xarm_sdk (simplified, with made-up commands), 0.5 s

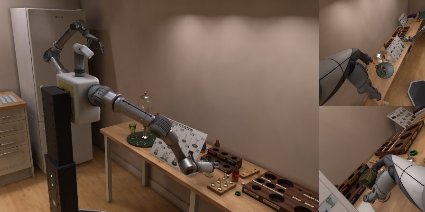R 639 -612 892, 81 48 -34, 51 -86 0, 81, tips 11 2 134, 25 99 136, 7 99 135, -11 44 71. L 343 352 1523, -9 -15 -98, -85 53 0, 99, tips 9 6 133, 26 -109 135, 7 -109 135, -11 -44 72. Base. Camera -669 -1615 1782, 62 72 -30, 76 -64 3
right.set_servo_cartesian([639.0, -611.7, 891.8, 179.3, -70.2, 31.1])
right.set_gripper_position(664)
right.move_thumb(10.6, 2.0, 134.0)
right.move_index(25.3, 99.2, 135.8)
right.move_middle(7.3, 99.3, 135.3)
right.move_ring(-10.7, 43.7, 71.4)
left.set_servo_cartesian([343.4, 351.6, 1523.2, -180.0, -10.3, -121.8])
left.set_gripper_position(814)
left.move_thumb(9.3, 6.5, 133.4)
left.move_index(25.9, -109.0, 135.4)
left.move_middle(6.6, -109.1, 135.0)
left.move_ring(-10.8, -43.8, 71.6)
base.move(0.0, 0.0, 0.0)

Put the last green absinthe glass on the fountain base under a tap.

right.set_servo_cartesian([640.5, -611.1, 891.7, 179.3, -70.2, 31.0])
right.set_gripper_position(592)
right.move_thumb(11.6, 6.0, 134.0)
right.move_index(25.3, 96.2, 135.8)
right.move_middle(6.8, 93.1, 135.4)
right.move_ring(-10.7, 43.7, 71.5)
left.set_servo_cartesian([343.2, 351.5, 1523.3, -179.9, -10.3, -121.8])
left.set_gripper_position(816)
left.move_thumb(8.8, 7.1, 133.4)
left.move_index(25.9, -109.0, 135.3)
left.move_middle(6.6, -108.9, 135.0)
left.move_ring(-10.8, -43.8, 71.7)
base.move(0.1, -0.1, 0.0)
